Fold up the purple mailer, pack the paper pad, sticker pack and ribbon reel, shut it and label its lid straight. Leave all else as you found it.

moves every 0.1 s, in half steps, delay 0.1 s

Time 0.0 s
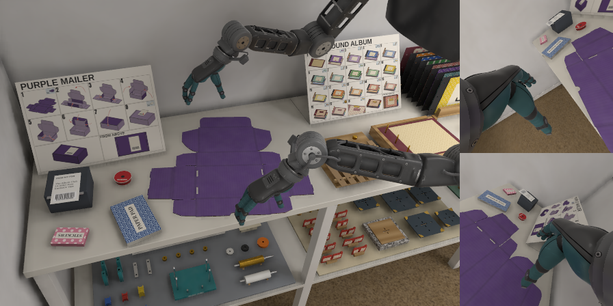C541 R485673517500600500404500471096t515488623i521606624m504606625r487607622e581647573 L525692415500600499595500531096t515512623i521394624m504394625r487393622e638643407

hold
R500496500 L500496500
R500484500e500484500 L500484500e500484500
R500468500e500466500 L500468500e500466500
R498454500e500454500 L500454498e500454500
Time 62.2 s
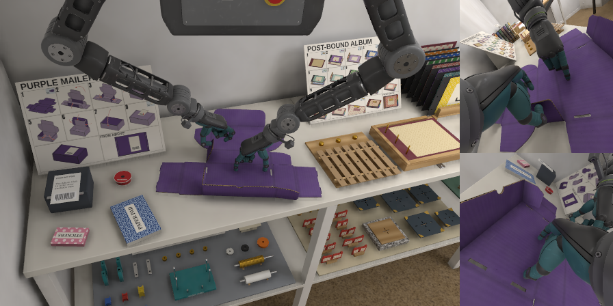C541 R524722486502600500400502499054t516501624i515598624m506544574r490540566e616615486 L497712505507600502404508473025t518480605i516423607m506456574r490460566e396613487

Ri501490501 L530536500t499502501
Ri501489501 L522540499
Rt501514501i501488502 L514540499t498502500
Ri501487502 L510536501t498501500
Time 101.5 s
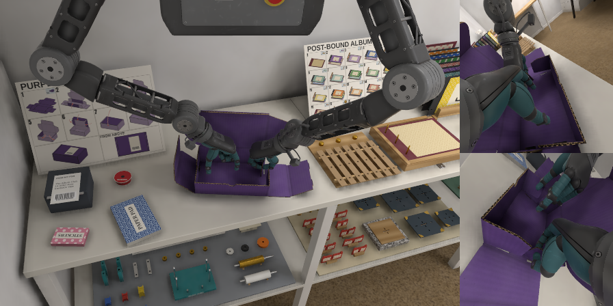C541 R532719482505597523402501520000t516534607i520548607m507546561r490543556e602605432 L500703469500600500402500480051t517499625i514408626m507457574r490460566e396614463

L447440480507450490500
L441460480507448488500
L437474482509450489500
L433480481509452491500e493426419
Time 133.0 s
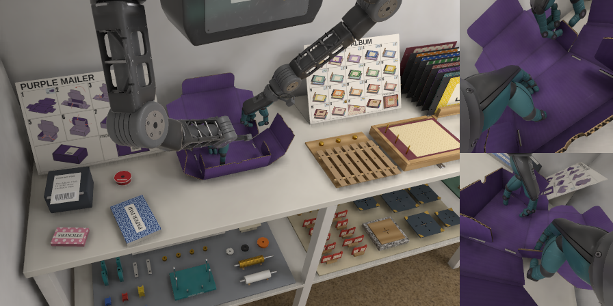C541 R526711530499600509401500489013t516520607i519552607m507544574r490540566e613598539 L497721499500600501521501402050t515486625i521422625m504420625r487419622e455623414

Rt501505500i500499501r500500501
Rt500504501m500500501r500500501 Li500498500
Rt500505500m500500501 Li500498500
Rt500505500 Lt502496500i500497500m501488503
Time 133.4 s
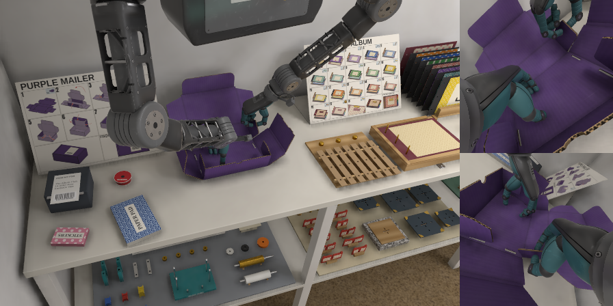C541 R526711530499600509401500489005t517528607i519551608m506544574r490540566e613598539 L497721499500600501521501402050t515486624i521422625m504419625r487419622e455623414

Rt500505500
Rt500505500
Rt500502499i500498499 Lt502496500i500498500
Rt501506496i502493496m500500498r500500498
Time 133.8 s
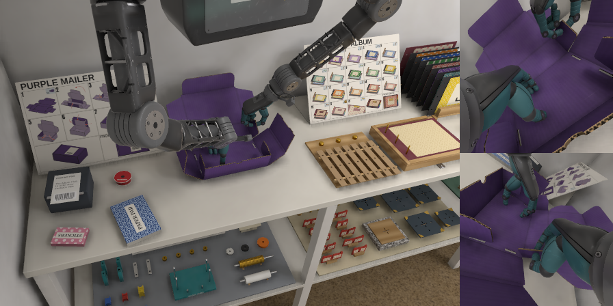C541 R526711530499600509401500489000t517533607i519551608m506544574r490540566e613598539 L497721498500600501521501402051t515486624i521420625m504419625r487419622e455623413

Rt501512493i502489492m500500497r500500497 Lt502497500
R499502502t502514492i502488491r500500497
Ri500490492m500500497r500500497
R499502502t503516491i502486490m500500497r500500497 Li501500500
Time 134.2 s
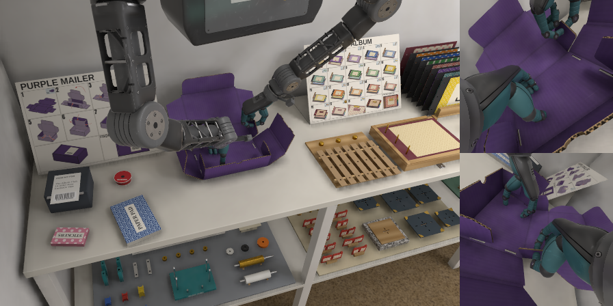C541 R526711530499600509401500488000t517535606i520549607m506545572r490540563e612598539 L497721498500600501521501402052t515486624i521419625m504419625r487419622e455623414

Rm500500497r500500497
R500502500m500500497r500500497 Lt502497500
Rm500500497r500501497
Li500501500
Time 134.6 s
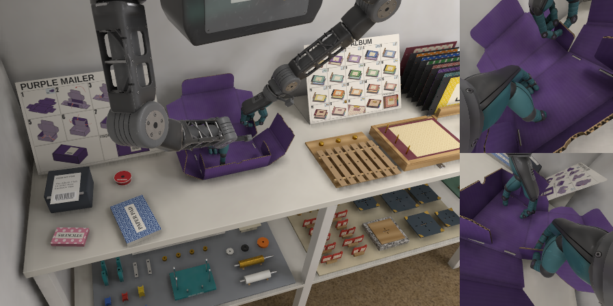C541 R525711530499600509401500488000t517535606i520549607m506545568r490541559e612599539 L497721499500600501521501402052t515486624i522419625m504419625r487419622e455623414

R503504499t503515492m500500497r500501498
R502504496 Lt502498500i499501500
R502504492503500499500
R502504483504500500500m500500498r500501499e504508484
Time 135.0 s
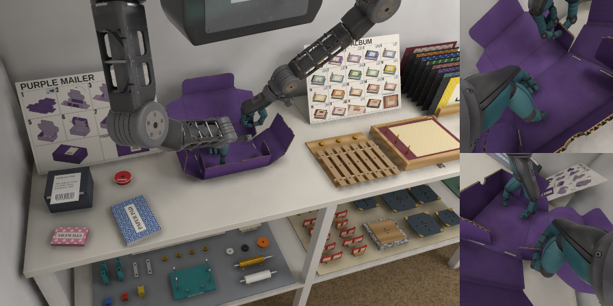C541 R525711529499600509401500488000t517535606i520549607m506545565r490542557e612599539 L497721499500600501521501402052t515486624i521419625m504420625r487419622e455623414

R504506475504502500500
R505508469507502499500 Lt502497501
R507512465509500500500
R509514466509500500500
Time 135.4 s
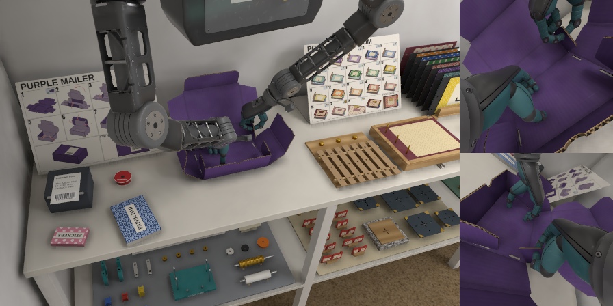C541 R525712523498599515401500488000t517535606i520549607m506545564r490543556e614602531 L497721499500600501521501402052t515486624i521420625m504420625r487419622e455623413

R509516471508500502500
R508520472506500501500
R510522473506500501500 Lt502498500
R508522477507500499500 Lm500487502
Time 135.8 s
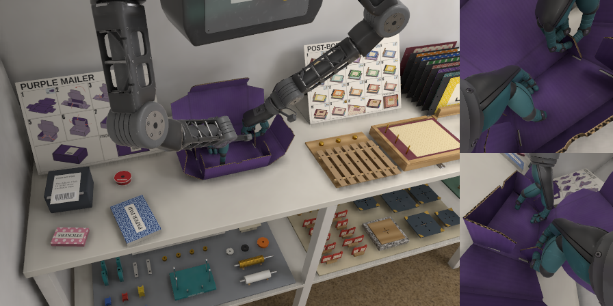C541 R526715518497598520401500488000t517535606i520549607m506545564r490543556e615604521 L497721499500600501521501402051t515486625i521420625m504420625r487419622e455623413

R507522483504500500500
R505520491
R506518497
R504518500 Li501501500
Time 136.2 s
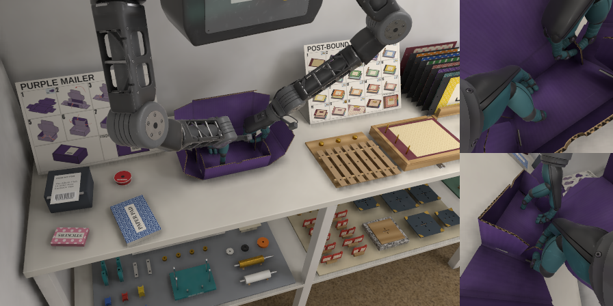C541 R527718516497597522401499488000t517535606i520549607m506546561r490543556e615606516 L497721499500600501521501402052t515486624i521419625m504419625r487419622e455623414

hold
Lm500487503
hold
hold
L498478492t502512500i501487500m500473500r500488500
